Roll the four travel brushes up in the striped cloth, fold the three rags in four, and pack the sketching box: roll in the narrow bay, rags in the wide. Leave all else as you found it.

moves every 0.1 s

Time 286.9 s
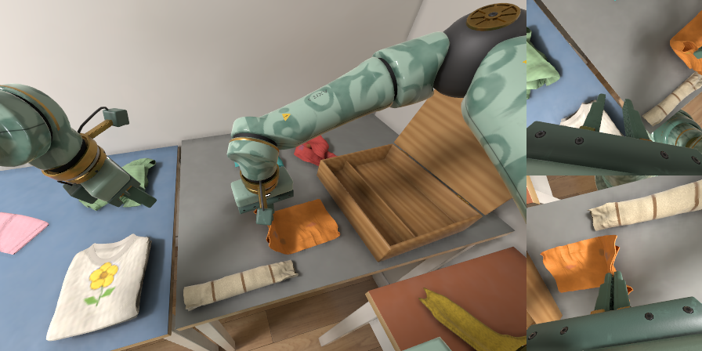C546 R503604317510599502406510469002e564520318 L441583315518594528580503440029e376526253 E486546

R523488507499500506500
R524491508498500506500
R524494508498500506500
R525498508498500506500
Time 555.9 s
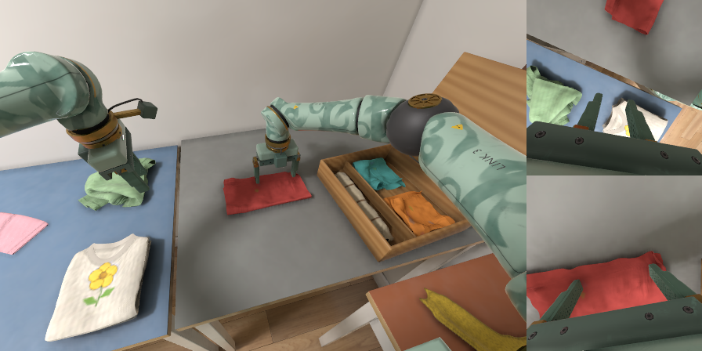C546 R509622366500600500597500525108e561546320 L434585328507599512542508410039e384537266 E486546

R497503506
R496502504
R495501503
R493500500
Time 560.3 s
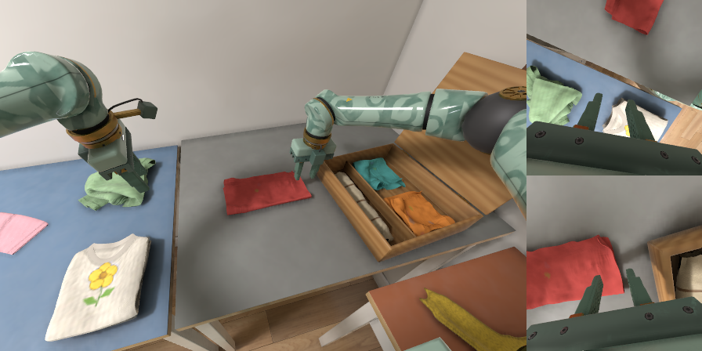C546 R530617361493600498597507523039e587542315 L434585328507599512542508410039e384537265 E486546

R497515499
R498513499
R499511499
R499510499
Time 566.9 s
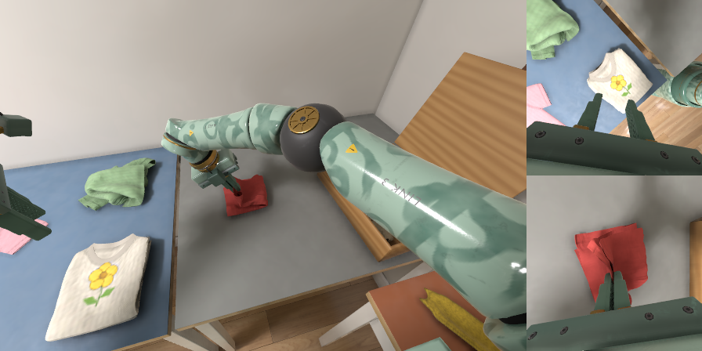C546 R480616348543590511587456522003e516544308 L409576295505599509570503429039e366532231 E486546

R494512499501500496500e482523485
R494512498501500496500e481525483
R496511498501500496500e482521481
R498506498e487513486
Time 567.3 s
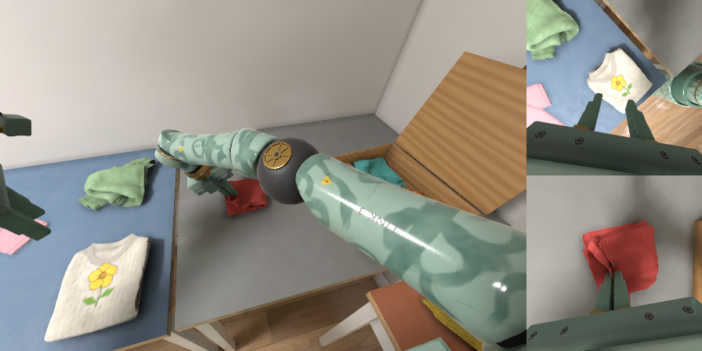C546 R477620347548587512584451521003e508553300 L409575295505599509570503429039e366532231 E486546

hold
hold
hold
R500501500499500504510 L500500500
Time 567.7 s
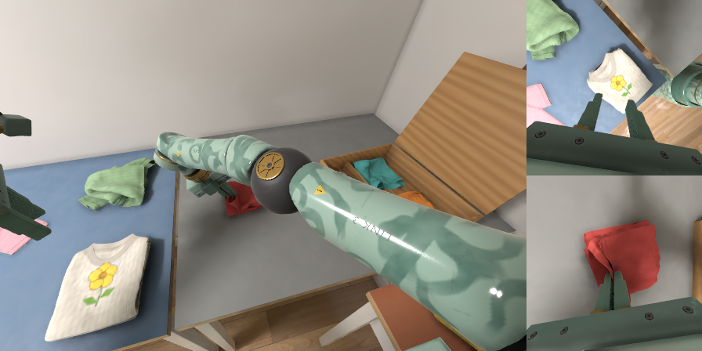C546 R477621347548587512584450521003e507554299 L409576295505599509570503429039e366532231 E486546

R498501499498500507515
R498500499498500509500
R496500497498500510500
R494500497498500511500
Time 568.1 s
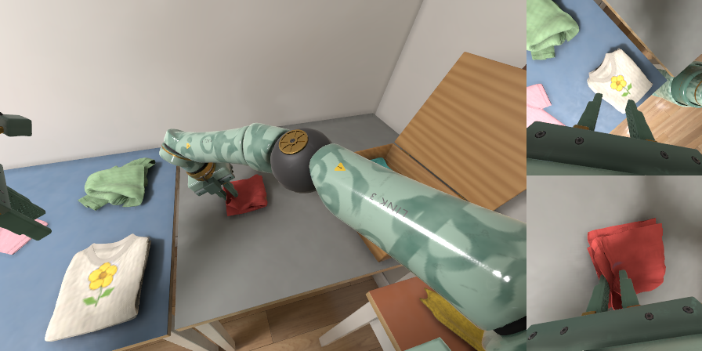C546 R476622347538592510589461523018e515550306 L409576296505599509570503429039e366532231 E486546

R492501497497500512504
R491502497497500512500
R491501496497500512500
R490500495497500509500
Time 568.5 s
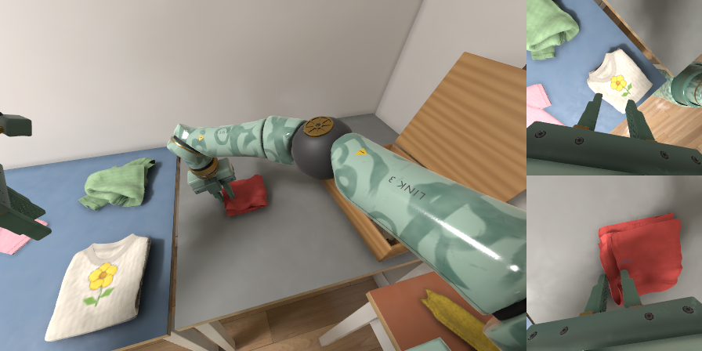C546 R472622345522597506594477524022e523549311 L409576296505599509570503429039e366532231 E486546

R490499495498500506500
R491500496499500505500
R494499497499500505500
R497492498499500505500
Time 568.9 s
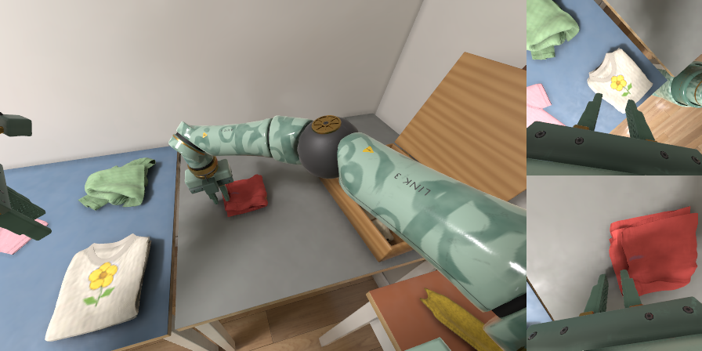C546 R469622344514599504596485524022e525550312 L409576296505599509570503429039e366532231 E486546

R499483499499500505503
R500476500499500505500
R501475500498500505500
R506478502498500505500
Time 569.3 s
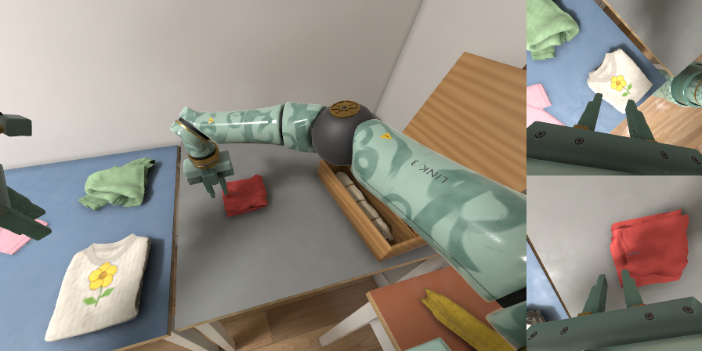C546 R469614344507600502597492525025e530545315 L409576296505599509570503429039e366532231 E486546

R513482504498500505503
R523486506499500505500
R530488508499500505500
R534491510498500505500
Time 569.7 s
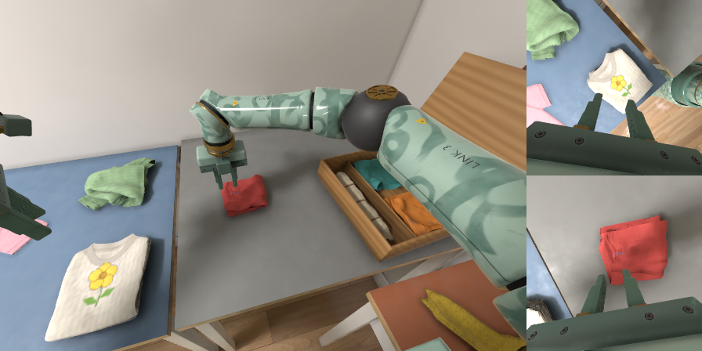C546 R477608346500600501597500525028e544542319 L409576296505599509570503429039e366532231 E486546

R535494510498500505504
R534497509498500504500
R532500509499500503500
R531502509499500502500
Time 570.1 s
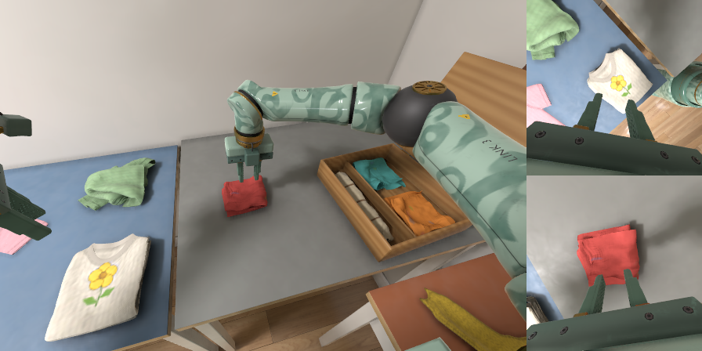C546 R491606350493600498597507525032e560542320 L409576296505599509570503429039e366532231 E486546

R532503509499501502504
R533505509499500502500
R532507508500500502500
R521505505
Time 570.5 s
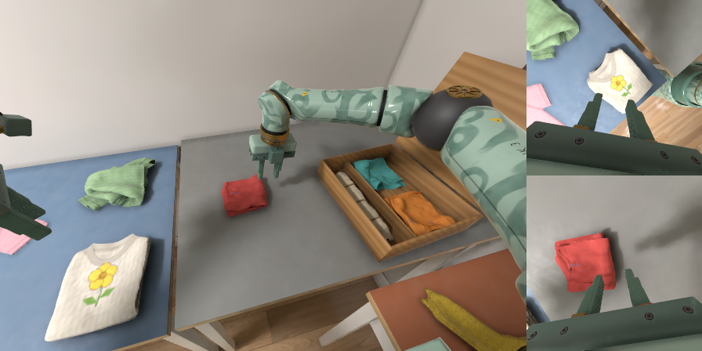C546 R504608354490599498596510525036e572543319 L409576296505599509570503429039e366532231 E486546

R508502502
hold
hold
R492508497500500499503
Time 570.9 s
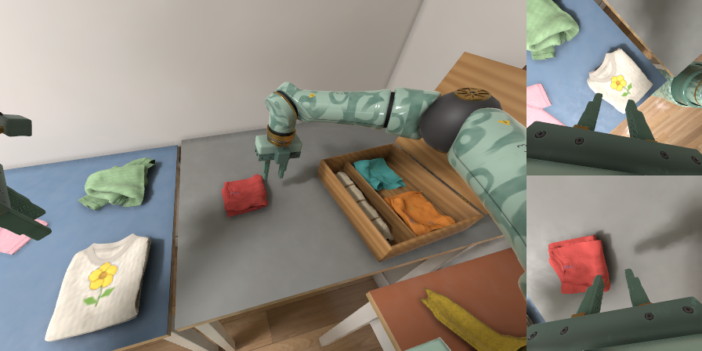C546 R506609355490599498596510525036e573543319 L409576296505599509570503429039e366532231 E486546

R484517495500500499506
R483521494500500499500
R488519495501500499500
R493517497501500499500
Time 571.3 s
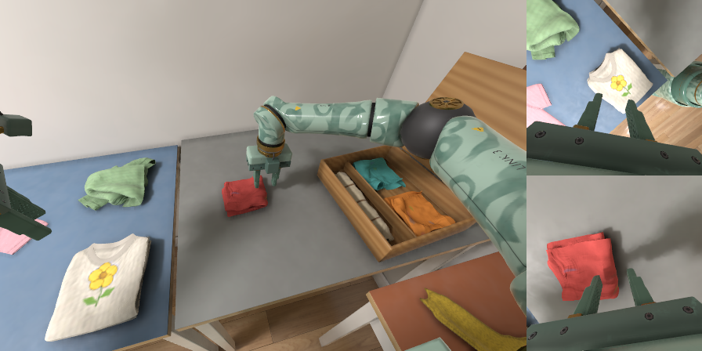C546 R500617353492600498597509525042e567548320 L409576296505599509570503429039e366532231 E486546

R497514499
R499513499
R500512500
R500511499
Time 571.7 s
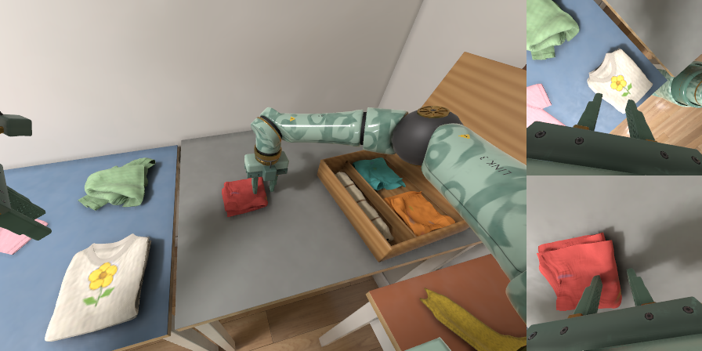C546 R499623353492600498597508524042e565551319 L409576296505599509570503429039e366532231 E486546

R500509499500500500495
R499505499
R498502499500500501497
R497501499
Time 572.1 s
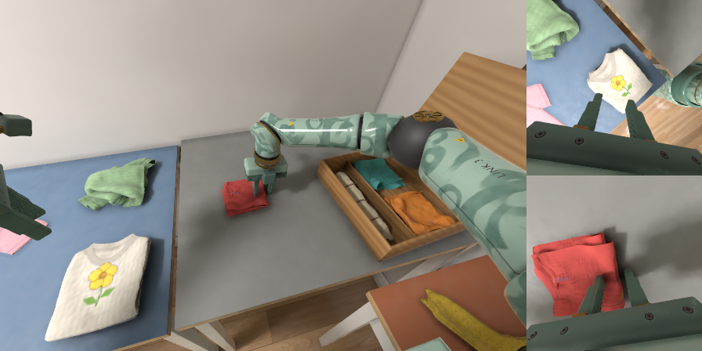C546 R499625353492600498597508524034e565552319 L409576296505599509570503429039e366532231 E486546

R497501499499500502495
R496501499
R497501499500500502496
R497501499
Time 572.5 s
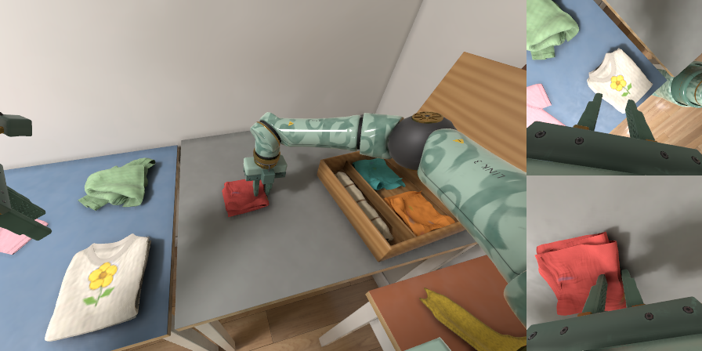C546 R498625353490599498597510524025e565553319 L409576296505599509570503429039e366532231 E486546

R497501499500500502496
R496501498499500502500
R497501498499500503495
R497501498499500503500
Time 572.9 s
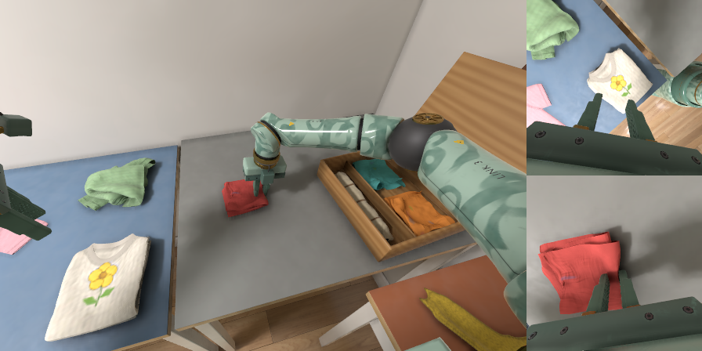C546 R497625352488599497596513524018e565553319 L409576296505599509570503429039e366532231 E486546

R497501499499500503496
R496501499
R497502499500500501495
R497502499
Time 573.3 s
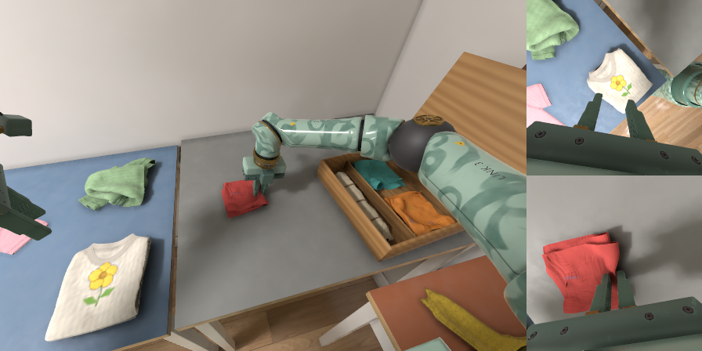C546 R496625352485599496596515524011e565554319 L409576296505599509570503429039e366532231 E486546

R498502499500500500494
R497503499500500500494
R497504499
hold
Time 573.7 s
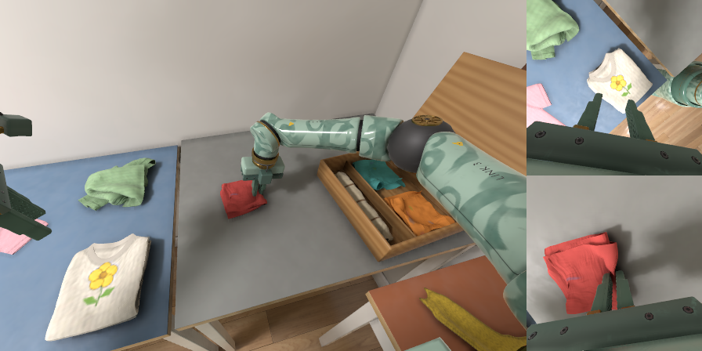C546 R494625352485599497596516524008e565554319 L409576296505599509570503429039e366532231 E486546

hold
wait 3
R500502499
R501500499
R501497499
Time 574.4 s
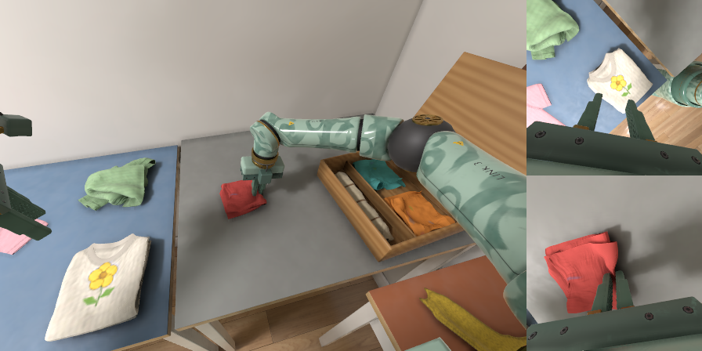C546 R494624352485599497596516524007e565554319 L409576296505599509570503429039e366532231 E486546

R500494499
R500491500
R499488500500500499500
R497483499
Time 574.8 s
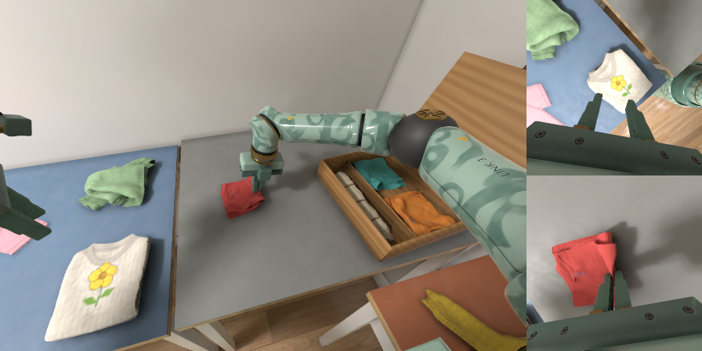C546 R494620352485599496596515524004e565552319 L409576296505599509570503429039e366532231 E486546

R496482498500500499500
R497488499500500499490
R499496499
hold
hold
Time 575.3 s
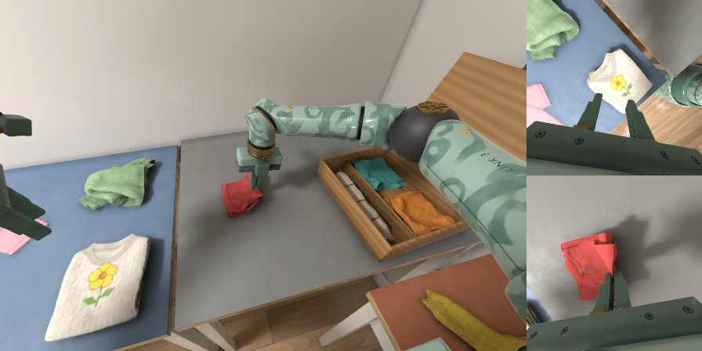C546 R493616351487599496596514524004e564549320 L409576296505599509570503429039e366532231 E486546

hold
hold
R497490499501500499500
R494480498501500498500
R492476498
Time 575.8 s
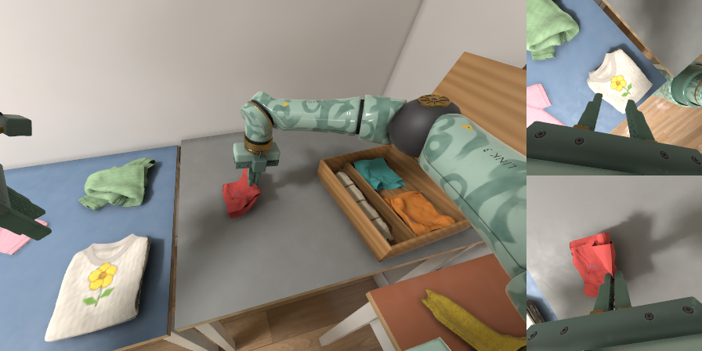C546 R491611351488599497596512524004e563546320 L409576296505599509570503429039e366532231 E486546

R493479498500500498500
R494481498500500498500
R494482498500500498500
R494484498500500498500
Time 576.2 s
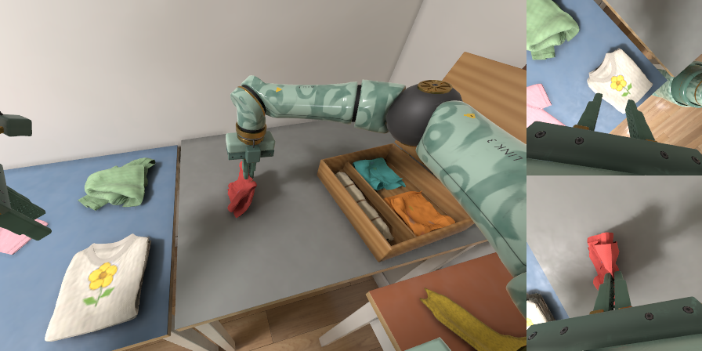C546 R489603350491600497597509524004e559541320 L409576296505599509570503429039e366532231 E486546

R494485498501500498500
R495486498
R495487499501500498500
R496489498
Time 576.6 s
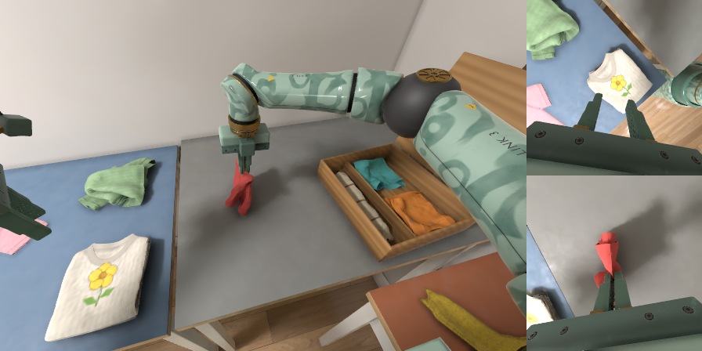C546 R486598350494600499597506525004e556537320 L409576296505599509570503429039e366532231 E486546

R496491499500500498500
R498494499500500499500
hold
hold
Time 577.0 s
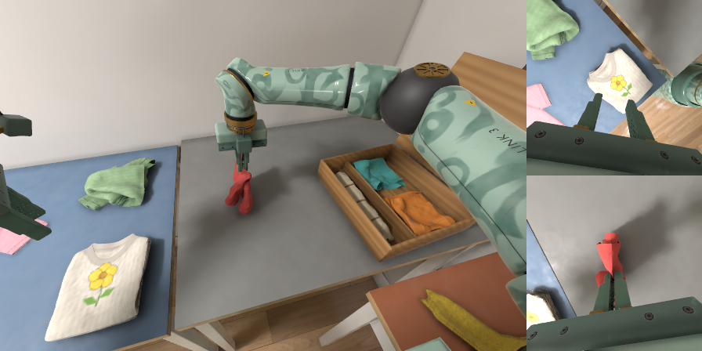C546 R486596349495600499597505524004e554535320 L409576296505599509570503429039e366532231 E486546

hold
hold
hold
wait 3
R501489500500498500500
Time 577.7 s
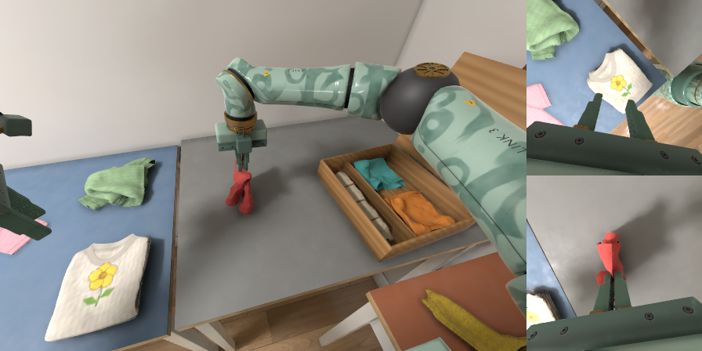C546 R486596349495600499597505525004e555535320 L409576296505599509570503429039e366532231 E486546

R502480500500496500500
R504476499501495499500
R507478498500495499500
R509480499500495499500
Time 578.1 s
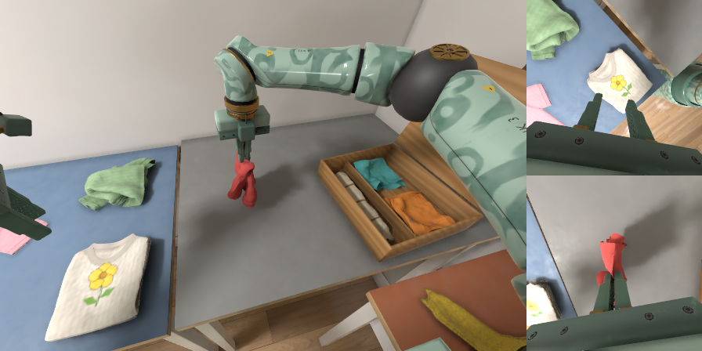C546 R488587349496600499595504532004e556530320 L409576296505599509570503429039e366532231 E486546

R510482500500495499500
R512483499500492499500
R515484498501489499500
R521486497501487499500
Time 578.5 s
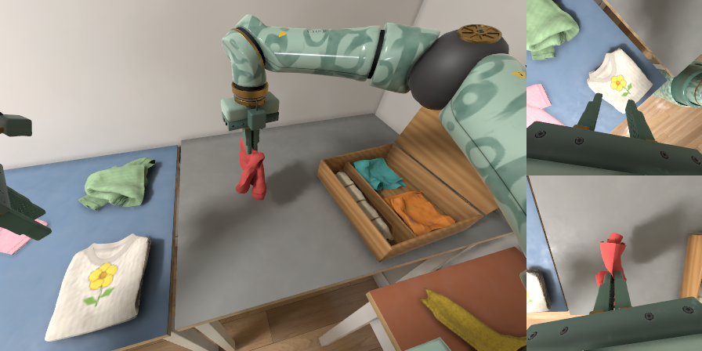C546 R493580349498600500590502544004e560525319 L409576296505599509570503429039e366532231 E486546

R525487497500487499500
R529488497500487499500
R531489497500487499500
R532491497500487498500
